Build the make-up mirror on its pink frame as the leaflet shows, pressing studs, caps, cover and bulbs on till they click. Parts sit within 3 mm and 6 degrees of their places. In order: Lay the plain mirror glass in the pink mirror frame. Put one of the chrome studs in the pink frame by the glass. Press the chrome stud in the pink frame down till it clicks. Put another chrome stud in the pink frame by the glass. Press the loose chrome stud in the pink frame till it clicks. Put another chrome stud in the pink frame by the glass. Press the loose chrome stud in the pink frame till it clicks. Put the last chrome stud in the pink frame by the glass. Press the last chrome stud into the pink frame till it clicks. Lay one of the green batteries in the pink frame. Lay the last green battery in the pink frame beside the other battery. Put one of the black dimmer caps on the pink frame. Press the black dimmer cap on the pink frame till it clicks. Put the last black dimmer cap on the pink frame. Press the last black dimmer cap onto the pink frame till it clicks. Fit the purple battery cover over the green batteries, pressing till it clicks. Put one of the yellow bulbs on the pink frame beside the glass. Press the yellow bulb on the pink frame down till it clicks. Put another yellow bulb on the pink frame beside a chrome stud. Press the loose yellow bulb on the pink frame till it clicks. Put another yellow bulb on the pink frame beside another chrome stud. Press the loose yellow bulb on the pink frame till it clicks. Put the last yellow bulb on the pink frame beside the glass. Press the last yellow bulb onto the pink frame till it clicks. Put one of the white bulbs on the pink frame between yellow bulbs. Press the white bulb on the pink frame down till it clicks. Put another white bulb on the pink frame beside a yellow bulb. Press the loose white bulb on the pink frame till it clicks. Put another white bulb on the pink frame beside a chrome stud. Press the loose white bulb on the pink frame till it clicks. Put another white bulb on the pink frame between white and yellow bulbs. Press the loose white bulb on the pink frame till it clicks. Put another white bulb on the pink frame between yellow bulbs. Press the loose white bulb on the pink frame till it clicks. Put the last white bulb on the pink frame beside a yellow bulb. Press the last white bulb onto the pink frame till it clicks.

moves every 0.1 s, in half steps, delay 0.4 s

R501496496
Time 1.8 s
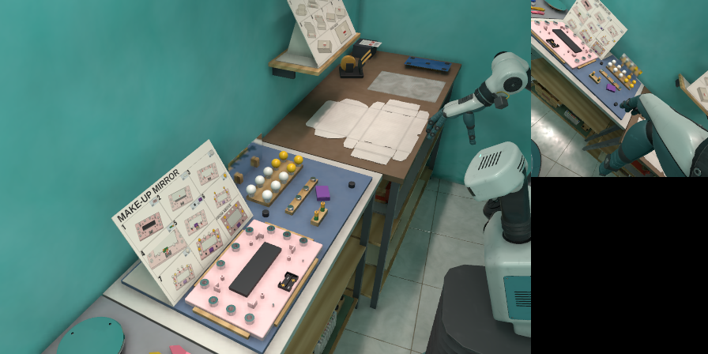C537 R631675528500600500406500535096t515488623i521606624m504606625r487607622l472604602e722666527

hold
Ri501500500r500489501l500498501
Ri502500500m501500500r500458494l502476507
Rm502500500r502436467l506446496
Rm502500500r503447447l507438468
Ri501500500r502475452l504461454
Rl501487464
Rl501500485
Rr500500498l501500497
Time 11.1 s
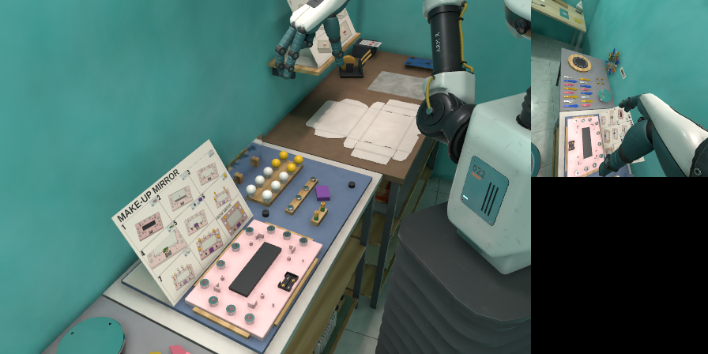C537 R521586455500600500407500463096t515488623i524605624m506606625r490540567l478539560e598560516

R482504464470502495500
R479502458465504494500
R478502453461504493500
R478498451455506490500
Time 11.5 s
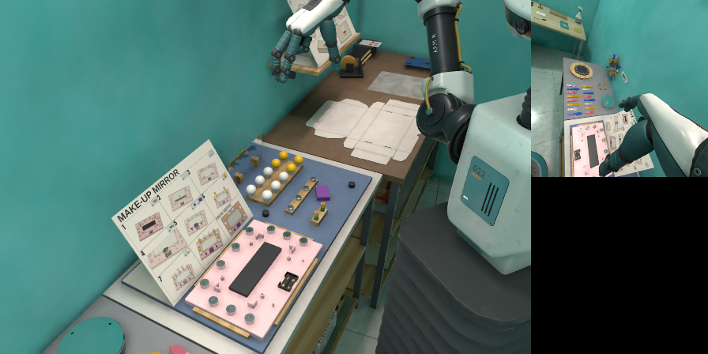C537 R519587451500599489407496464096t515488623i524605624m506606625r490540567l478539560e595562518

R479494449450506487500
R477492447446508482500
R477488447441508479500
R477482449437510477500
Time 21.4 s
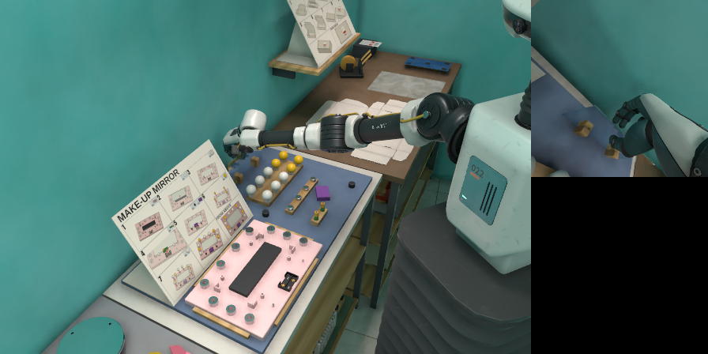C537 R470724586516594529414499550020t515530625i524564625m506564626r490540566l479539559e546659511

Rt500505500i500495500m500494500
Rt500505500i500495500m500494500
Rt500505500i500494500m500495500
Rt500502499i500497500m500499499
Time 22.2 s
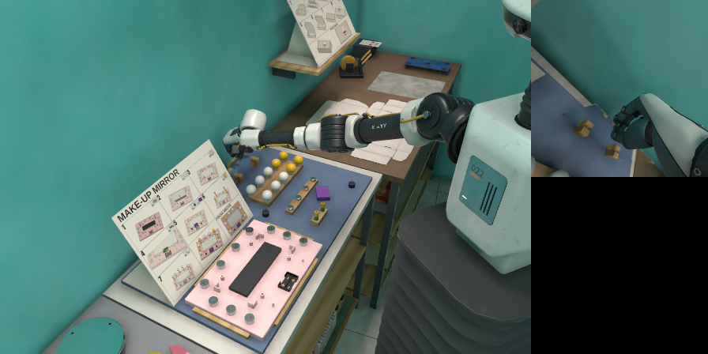C537 R470724586516594530414499550000t515539625i524554626m506553626r490540566l479539559e546659512

Rt508543471r500500497l501501497
hold
Rr500500497l500500498
Rr500501497l500500498
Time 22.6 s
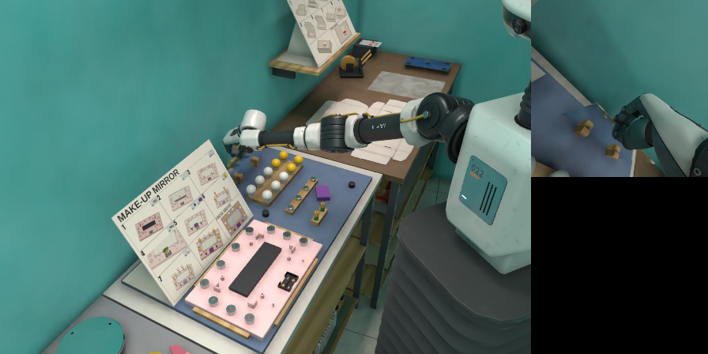C537 R470724586516594529414499550000t515543624i522553625m506553625r490540563l479539557e546659512

hold
hold
Rr500501498l500501498
R507480495
R507458495
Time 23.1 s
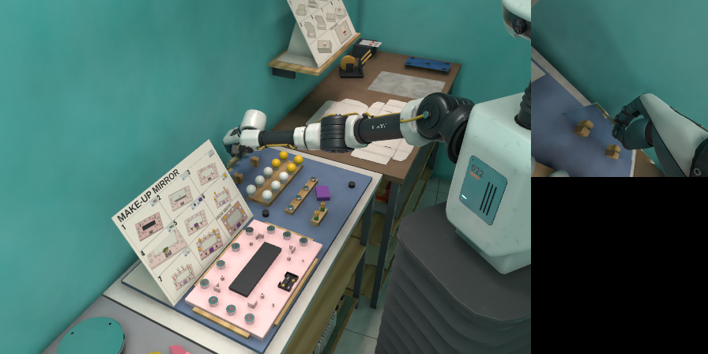C537 R470724586516594530414499550000t515543624i522553625m506553625r490540560l479540554e546659512

R507440493502500498500t507543471r499501499l500501499
R508434491503498496500
R509440481510494492500
R512452468519490485500
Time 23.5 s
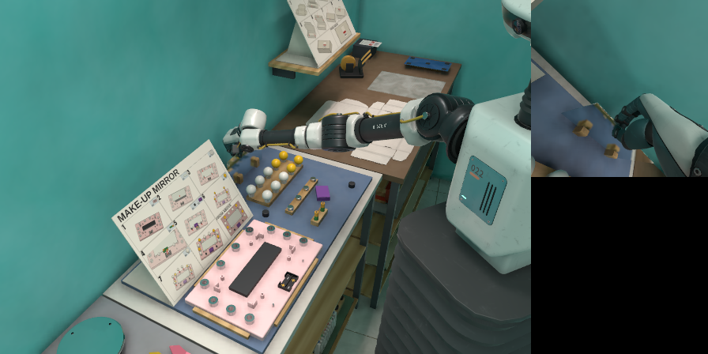C537 R470722586516594530414499550000t515543624i522553625m506553625r490541557l478541552e547659512

R514464456524488480500
R515466452526488478500
R517468448528486479500
R522470447528484481500
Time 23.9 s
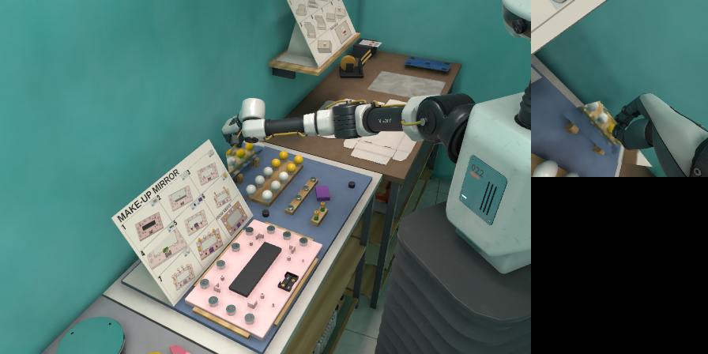C537 R471711584519592535412500548000t515543624i522553625m506553625r490542556l478541551e556655522

R524474445526484480500
R524476445526484480500
R524480443526482480500
R525484441526480480500
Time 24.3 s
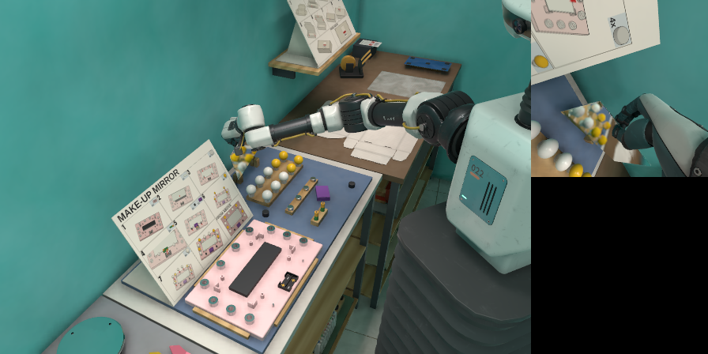C537 R474705575527580554408505539000t515543624i522553625m506553625r490542556l478542551e562651527

R525490441524478482500
R524496443522476481500
R524498445520474481500
R524502445519474483500
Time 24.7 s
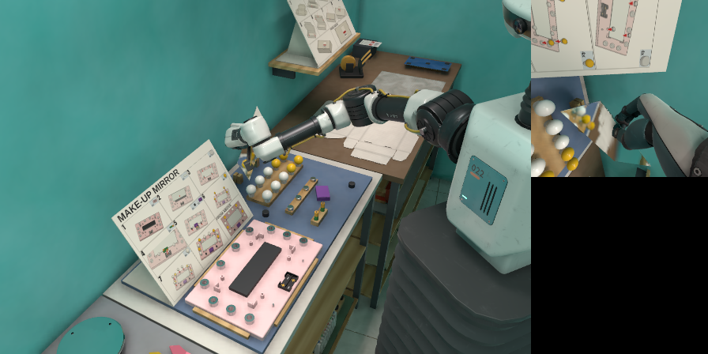C537 R478701566529566569405510530000t515543624i522553625m506553625r490542556l478542551e566648530

R522504445517472483500t506542472i496479488m498477484r500501499
R522506445517472483500
R520506445517472483500
R522508445515472484500
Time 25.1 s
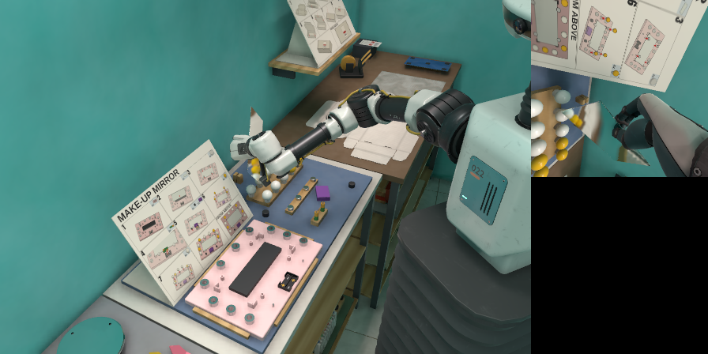C537 R483700553522549585403520513000t515543624i522553625m506553625r490542556l478542551e570649531

R522508445515470484500
R522508447515470484500i495480489
R521508449515470484500
R521508449515470484500
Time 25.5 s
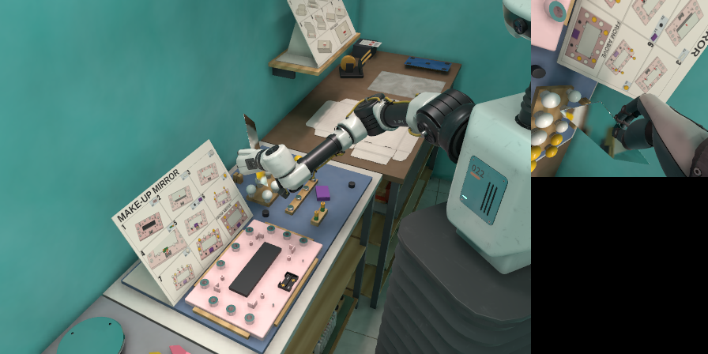C537 R486701544511537592405530499000t515543624i524553625m506553625r490543556l478542551e575655529

R521510449515470482500
R521510449515470484500
R519508449515470484500
R519508449515470484500
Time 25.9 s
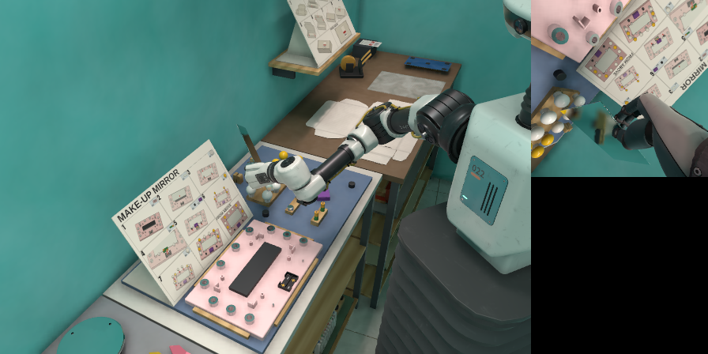C537 R490703532491526596412543480000t515543624i524553625m506553625r490543556l478542551e582661527

R519510451515470484500
R519512453515470484500
R516512454515468484500
R514514454513468482500
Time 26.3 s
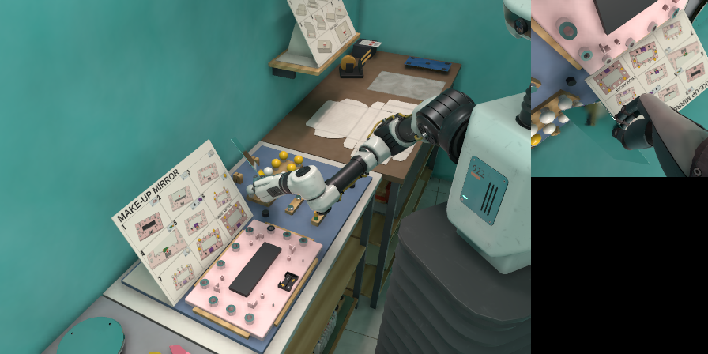C537 R494705521473518595423555467000t515543624i524553625m506553625r490543556l478542551e590668524

R512514455513470482500
R510516457513470484500
R507516459513470484500
R509518459513470484500
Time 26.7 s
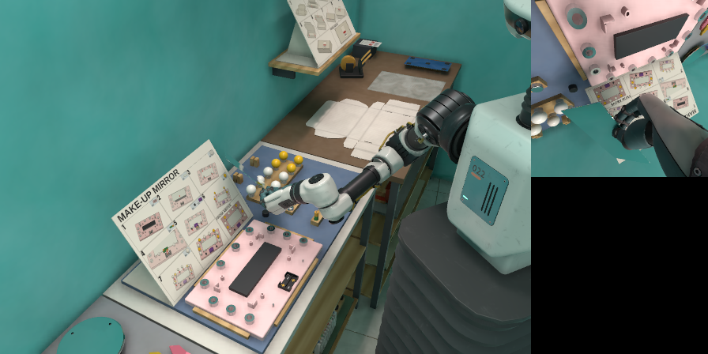C537 R497708512454513588439567458000t515543624i524553625m506553625r490543556l478542551e598674519

R507518459513470484500
R507518461513468484500
R507518461513468484500
R507520461513468484500
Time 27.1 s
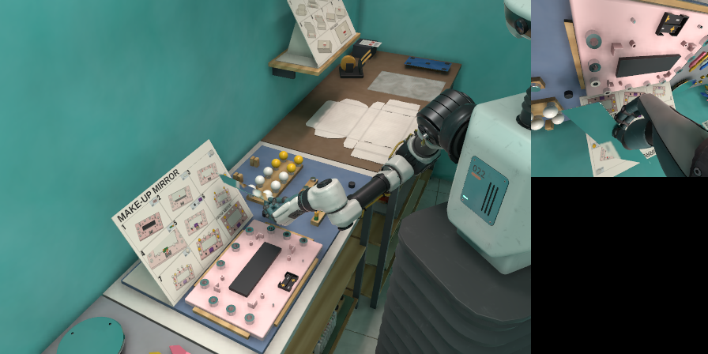C537 R499712503438512577458578454000t515543624i524553625m506553625r490543556l478542551e604679513

R507520461513470484500
R505520462513470484500
R505520462513468484500
R505520462513468484500
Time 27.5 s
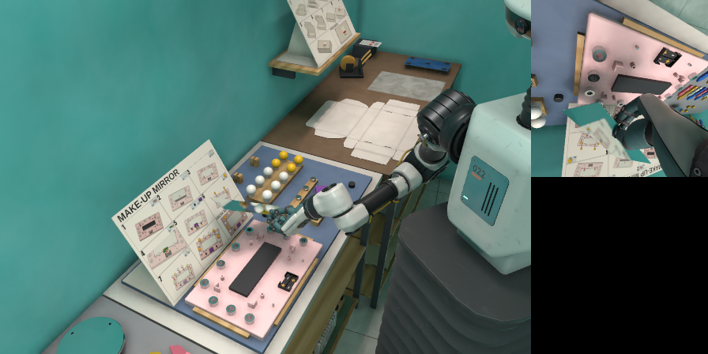C537 R500716495423514563478586454000t515543624i524553625m506553625r490543556l478542551e609682508

R507522463513468484500
R504524464513468484500
R504524466513468484500
R504524466511470486500
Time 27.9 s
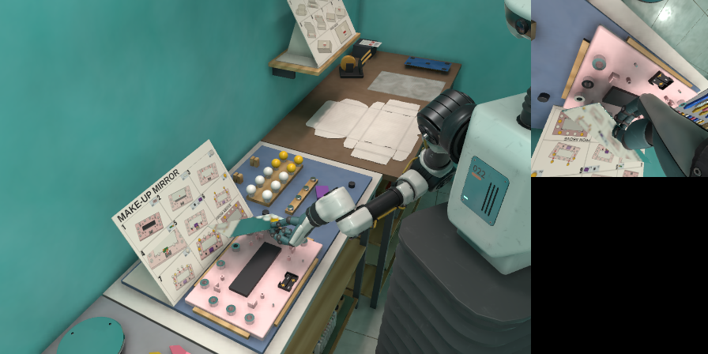C537 R501721486413518545498591459000t515543624i524553625m506553625r490543556l478542551e613685503

R504524468510474488500
R501522474508476487500
R499514482506482491500
hold
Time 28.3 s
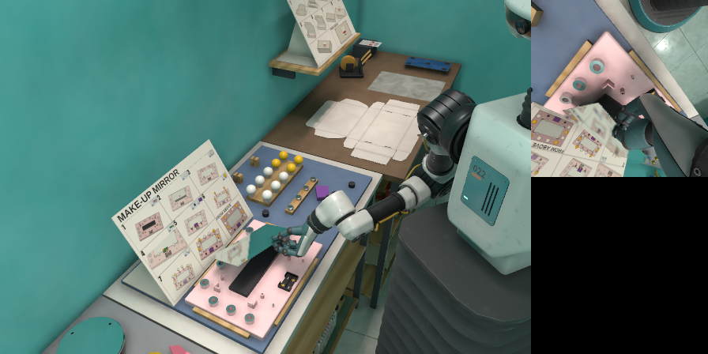C537 R502727479407525527517594469000t515543624i524553625m506553625r490543556l478542551e614688498

R501500496
hold
hold
R498498498i495480490m498476483
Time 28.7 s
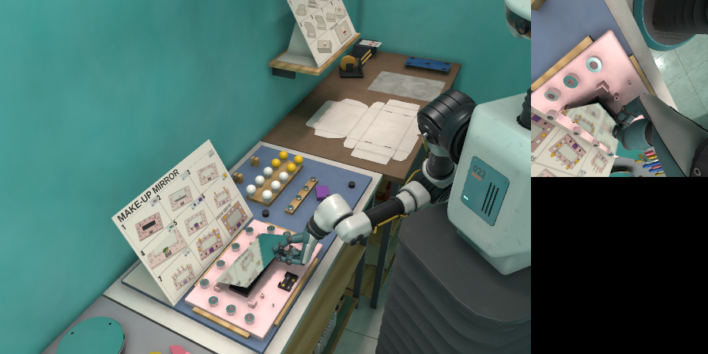C537 R502732474406531514528593477000t515543624i524553624m506553625r490543556l478542551e613690494

R498500498502498500500
R498500500506494503500
R498502500506492503500
R498502500506494503500
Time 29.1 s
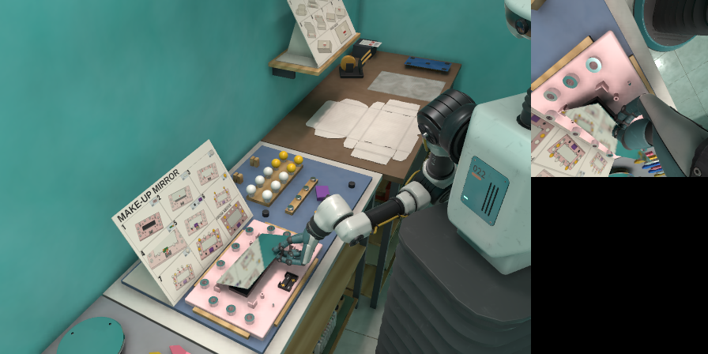C537 R503732474406531514528593477000t515543624i524553624m506553625r490543556l478542551e613690494

R496504497
R498506498
R498506498
R500508498
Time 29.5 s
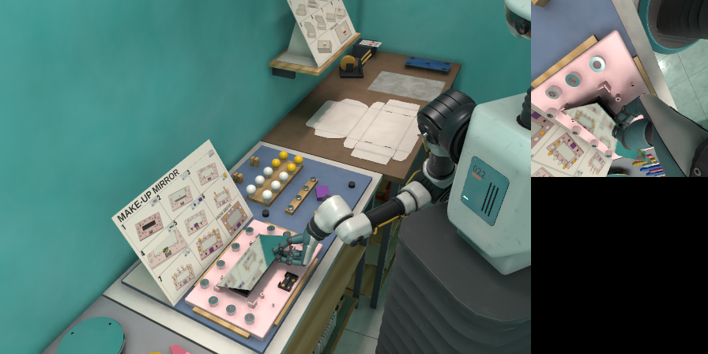C537 R502733474405530511528594481000t515543624i524553625m506553625r490543556l478542551e614690494

R499508496
R499508496
R498508498
R500508498
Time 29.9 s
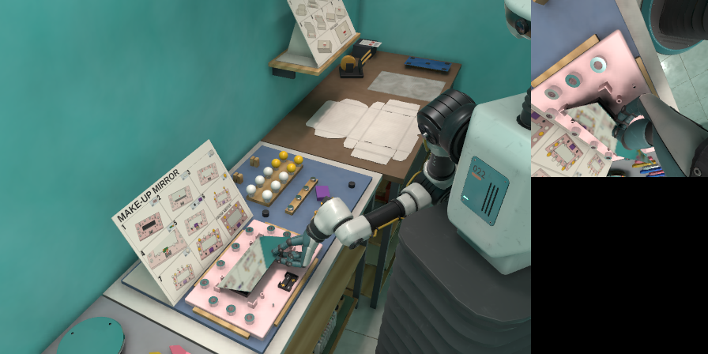C537 R502734474405529511527595483000t515543624i524553625m506553625r490543556l478542551e614690493

hold
hold
hold
hold
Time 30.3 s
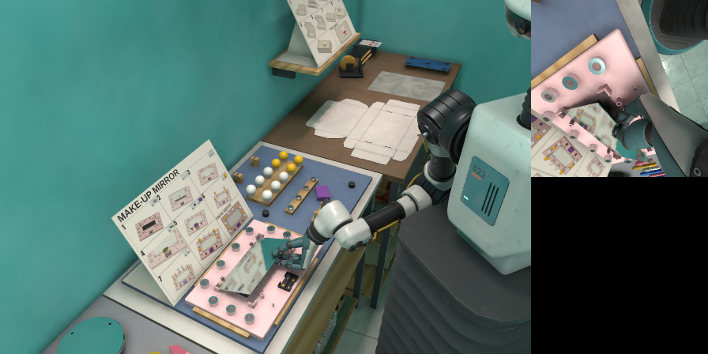C537 R502737474405529511527595483000t515543624i523553625m506553625r490543556l478542551e614691492

hold
R498500498
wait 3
R498496500500498486500t502524489i498490496m499487493
R494494499503496472500t501500500i500499500m500499500
R490494498504494466500t500498500i500502500m500502500
